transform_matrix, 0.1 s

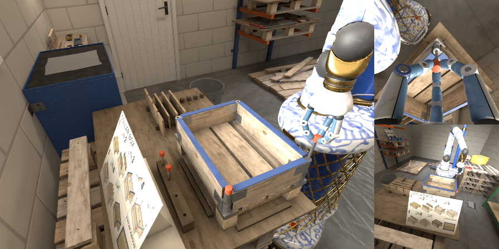R 309 190 428, -3 2 -100, 97 25 -2, 14, tips 0 -15 147, 13 7 147, -13 7 147. Base. Camera 798 475 823, -28 -75 -60, -92 38 -4
matrix: -0.250 0.968 -0.025 0.309 0.968 0.251 0.018 0.190 0.024 -0.020 -1.000 0.428; gripper: 0.014; thumb: 0.000 -0.015 0.147; index: 0.013 0.007 0.147; middle: -0.013 0.007 0.147
base: 0.000 0.000 0.000

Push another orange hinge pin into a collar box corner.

matrix: -0.250 0.968 -0.024 0.309 0.968 0.251 0.019 0.190 0.025 -0.018 -1.000 0.403; gripper: 0.000; thumb: 0.000 -0.008 0.144; index: 0.004 0.001 0.142; middle: -0.003 0.000 0.141
